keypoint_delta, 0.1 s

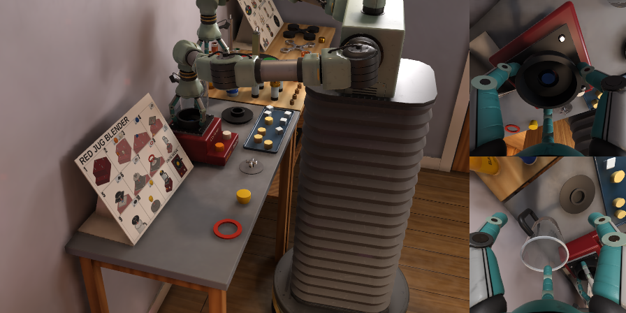R -97 854 1935, 0 100 0, 20 0 -98, 138, tips 0 -77 147, 67 39 147, -67 39 147. L -155 946 1658, 1 100 0, 29 0 96, 97, tips 0 58 147, 48 -27 147, -48 -27 147. Base. Camera 1084, 0 56 83, 100 0 0

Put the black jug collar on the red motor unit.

R500500500499500504501500495t500500500i500500500m500500500 L500500500495501487504501515t500484500i477510497m522512497 B500500500
